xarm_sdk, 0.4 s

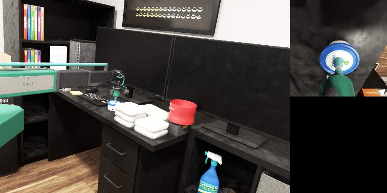R 460 739 42, 0 0 -100, -44 -90 0, 0. Camera 611 -698 499, 3 97 -26, 99 1 12
arm.set_servo_cartesian([460.2, 739.3, 42.0, 180.0, 0.1, -26.1])
arm.set_gripper_position(0)

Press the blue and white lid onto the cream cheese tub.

arm.set_servo_cartesian([460.0, 739.3, 33.9, 179.7, 0.0, -26.1])
